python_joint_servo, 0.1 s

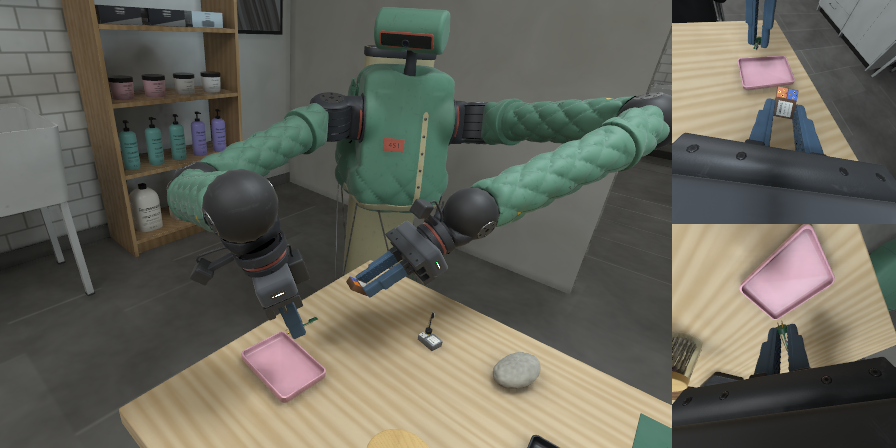R joints 77 40 -56 71 91 -106 107, 936 -331 98, -9 32 -94, -97 -25 1, 10. L joints 106 20 -111 93 124 -18 158, 845 -213 110, 21 -81 -54, -97 -26 0, 24. Torso joints 494. Camera 1410 -323 499, -89 8 -44, 6 100 6
right.servo_j([1.338, 0.691, -0.971, 1.244, 1.582, -1.845, 1.868])
right.gripper.move(0.010)
left.servo_j([1.850, 0.348, -1.931, 1.618, 2.156, -0.317, 2.754])
left.gripper.move(0.024)
torso.move(0.494)

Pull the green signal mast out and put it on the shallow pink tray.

right.servo_j([1.349, 0.691, -1.044, 1.270, 1.442, -1.828, 1.856])
right.gripper.move(0.000)
left.gripper.move(0.000)
